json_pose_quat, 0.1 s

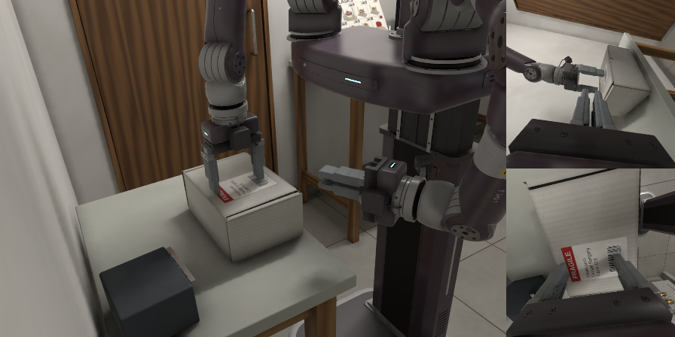R 386 22 966, 0 0 -100, -100 -2 0, 84. L 279 167 999, 45 -89 0, 0 0 -100, 11. Base. Camera 647 672 1346, -37 -81 -46, -89 45 -8
{"right": {"position": [0.386, 0.022, 0.966], "rotation": [0.001, 0.715, -0.699, -0.002], "gripper": 0.084}, "left": {"position": [0.279, 0.167, 0.999], "rotation": [0.164, -0.163, 0.689, -0.687], "gripper": 0.011}, "base": [0.000, 0.000, 0.000]}

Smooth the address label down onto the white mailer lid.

{"right": {"position": [0.386, 0.022, 0.965], "rotation": [0.001, 0.715, -0.699, 0.000]}, "left": {"position": [0.278, 0.167, 0.999]}}
